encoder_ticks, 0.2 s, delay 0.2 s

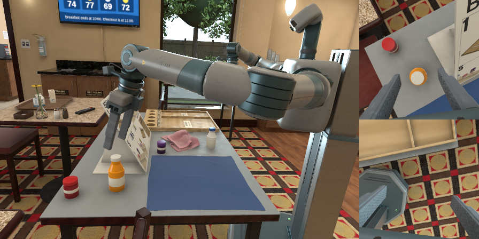R joints 102 73 -77 137 -70 104 -114, 381 -357 203, 0 0 -100, 0 -100 0, 128. L joints 101 68 -93 87 88 -82 19, 662 545 168, 29 0 -96, 0 -100 0, 73. Torso joints 618. Base. Camera 308 1130 448, 24 -92 -30, -96 -27 5
3209,2883,1168,3602,1255,3227,752,128,3200,2822,994,3038,3053,1120,2267,73,618,0,0,2048

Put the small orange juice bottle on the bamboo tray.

3209,2883,1168,3602,1255,3227,752,128,3111,2836,983,3050,3023,1214,2270,73,618,0,0,2048
